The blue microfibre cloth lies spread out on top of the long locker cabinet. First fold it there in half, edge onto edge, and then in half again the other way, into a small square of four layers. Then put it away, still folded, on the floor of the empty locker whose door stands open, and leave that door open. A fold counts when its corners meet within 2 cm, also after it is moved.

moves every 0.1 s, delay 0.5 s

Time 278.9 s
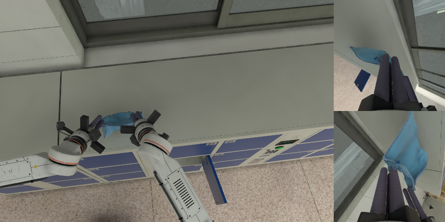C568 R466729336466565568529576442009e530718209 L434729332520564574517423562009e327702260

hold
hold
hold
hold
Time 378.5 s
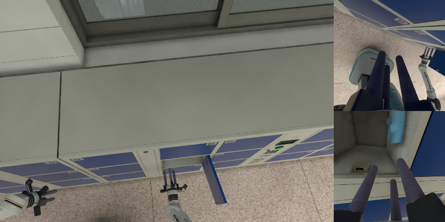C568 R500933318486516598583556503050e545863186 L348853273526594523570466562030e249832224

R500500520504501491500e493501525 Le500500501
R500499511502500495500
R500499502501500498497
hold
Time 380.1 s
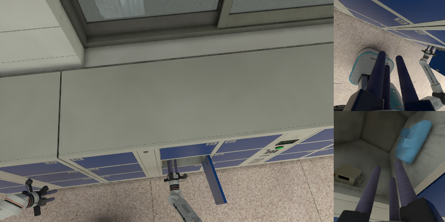C568 R503934335488504599596527511040e540859212 L348853273526594523570466562030e249832224

R507490498495502515500
R507490498494502516500
R507489499494502516500
R507490499494502515500
R507491500494502515500
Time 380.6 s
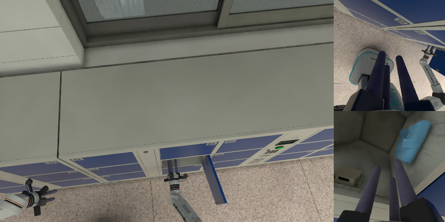C568 R503934335488505599595531509040e541859211 L348853273526594523570466562030e249832224

R507491501494502516500
R507492503494503516500
R508493505494503515500
R509495508494504514500
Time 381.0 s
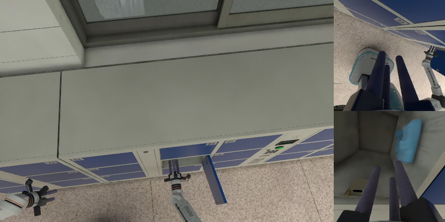C568 R507930334490511599584554503040e543858203 L348853273526594523570466562030e249832224

R510496511494505514500
R509496513493505514500
R510496514493505514500
R510496514493505514500
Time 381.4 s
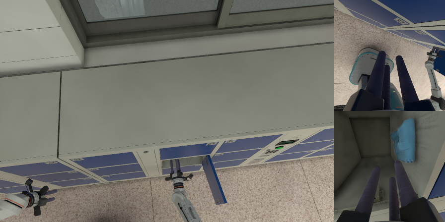C568 R510926335490518598569572494040e544858197 L348853273526594523570466562030e249832224

R510498514493505514500
R510498516493505514500
R511499519493506514500
R511500525493506512500
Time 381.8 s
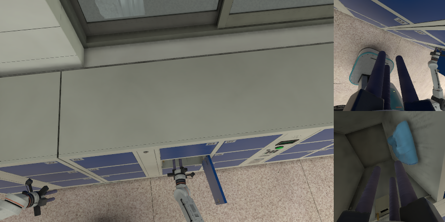C568 R514925339491525596550585482040e544856198 L348853273526594523570466562030e249832224

R511502530493505511500
R510503533494505508500
R509505532495505506500
R507503528496503505500
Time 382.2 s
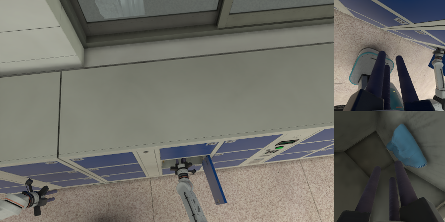C568 R519924346492534594529591470040e543853204 L348853273525594523570466562030e249832224

R506503521497502503500
R503501511498502501500
R501499503
hold
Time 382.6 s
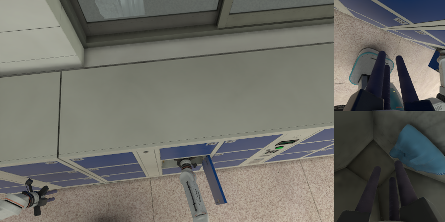C568 R524926359493542591510591459040e538850217 L349853273525594523570466562030e249832224

R500499499501500500500
hold
hold
R498504501498500500500
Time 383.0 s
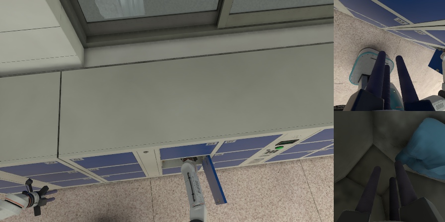C568 R526928369494546589504589454040e534850227 L349853273525594523570466562030e249832224

R496510501497500500500
R496512501497500499500
R497513500
R498510500499500500500
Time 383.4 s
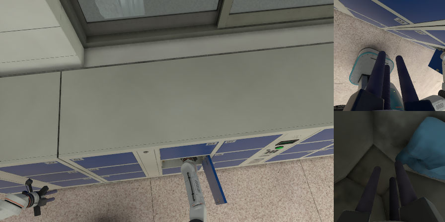C568 R526928369494545589503589455040e534850226 L348853273526594523570466562030e249832224

R500509499498500500489
R499504500499500500500
R498501499500500500479
R498501498
